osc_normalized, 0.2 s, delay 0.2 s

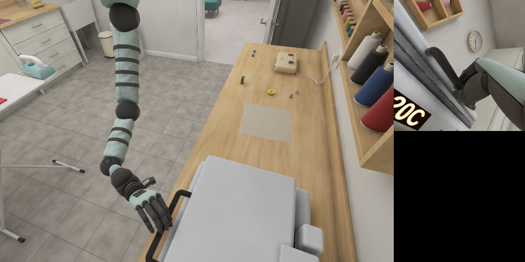R 70 706 999, -25 89 -38, -33 29 90, 4, tips 15 38 123, 21 53 124, 5 60 125, -12 60 121, -29 53 109. Base. Camera 44 938 1592, -23 -66 -72, -93 36 -4

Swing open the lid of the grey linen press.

[0.001, -0.002, 0.132, -0.049, -0.052, -0.001, 1.00, 0.000, 0.000, 0.000, 0.000, 0.000, 0.000, 0.000, 0.000, 0.000, 0.000, 0.000, 0.000, 0.000, 0.000, 0.000, 0.000, 0.000, 0.000]
